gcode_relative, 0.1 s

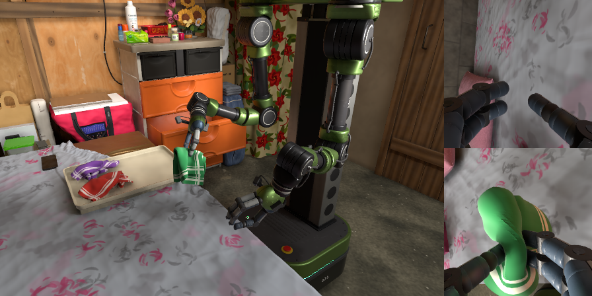R 465 -111 702, 52 37 -77, -14 -85 -50, 7, tips 0 -15 143, 12 9 146, -12 8 146. L 532 267 660, 81 -29 -51, -53 2 -85, 21, tips 0 20 145, 12 -18 147, -12 -18 147. Base. Camera 947 809 1192, -51 -75 -41, -82 57 0

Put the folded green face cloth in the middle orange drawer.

T1 G91 G1 X-0.7 Y-0.9 Z0.4 A0.0 B-0.2 C-0.3 S0.0
T2 G91 G1 X0.0 Y0.0 Z0.0 A0.0 B0.0 C0.0 S20.4
